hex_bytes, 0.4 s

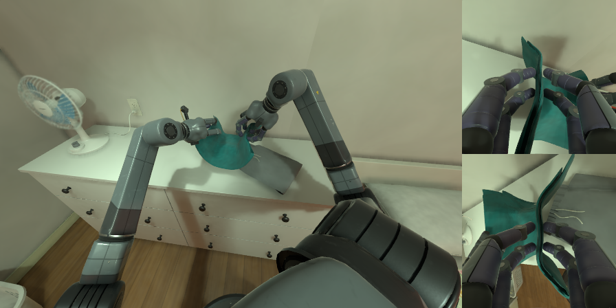R 67 347 572, -35 83 44, 84 48 -24, 12, tips 22 -15 175, 22 17 175, -22 16 175, -22 -16 175. L -84 349 602, 45 42 79, 85 -47 -24, 12, tips 22 16 175, 22 -15 176, -22 -15 176, -22 16 175. Camera 558, 0 63 78, 100 0 0

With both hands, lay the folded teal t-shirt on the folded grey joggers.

946C2762A7B88828F1FFF8008008008008008008008008008008008006A2C12A2472C77F884FFF800800800800800800800800800800800800
